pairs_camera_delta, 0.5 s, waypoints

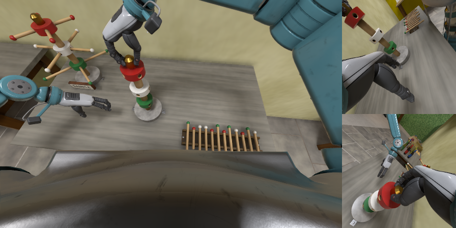R -130 -164 355, -1 41 91, -100 -9 3, 23, tips 15 27 124, 22 64 125, 4 66 125. L -339 -10 518, 0 42 91, -94 31 -14, 94, tips 15 8 124, 21 -101 125, 4 -102 126. Base. Head 0 65. Camera 599, 0 -42 -91

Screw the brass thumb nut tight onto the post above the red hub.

R: position x=-1 y=-3 z=+1 rotation rx=+0.2 ry=+13.7 rz=+30.2 grip=-15 thumb thumb_x=+2 thumb_y=+25 thumb_z=-9 index index_x=-2 index_y=-16 index_z=-6 middle middle_x=+0 middle_y=-10 middle_z=-4 | L: position x=+0 y=+0 z=+1 grip=-1 thumb thumb_x=+0 thumb_y=+0 thumb_z=+0 index index_x=+0 index_y=+0 index_z=+0 middle middle_x=+0 middle_y=+0 middle_z=+0 | base forward=+0 left=+0 turn_left=+0.0
